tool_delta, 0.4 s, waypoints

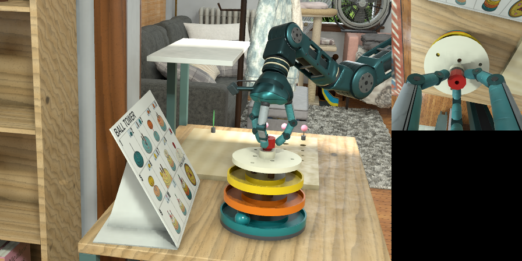R 183 373 1283, -1 100 0, 44 0 90, 34, tips 0 -25 152, 23 13 152, -21 12 152. Base. Camera 585, 1 27 96, 100 -3 0

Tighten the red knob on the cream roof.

R501499501500499419484t500507498i489494496m510495496 B500500500
